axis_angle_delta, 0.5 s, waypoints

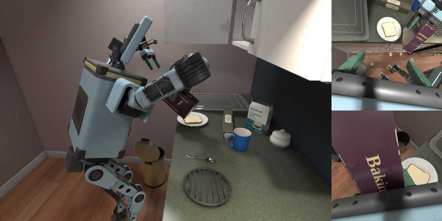R 364 -170 1108, -16 49 -86, 93 36 3, 49. L 371 75 1244, 25 -52 -82, -81 -57 11, 102. Camera -198 -950 1475, 48 77 -42, 84 -54 -2

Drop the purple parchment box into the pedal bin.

right position: 1.5 7.3 2.0; rotation: 0.74 0.43 -0.52 10.9; gripper: 4.7
left position: -1.1 -4.8 -1.3; rotation: -0.38 -0.45 -0.81 20.6; gripper: 9.9
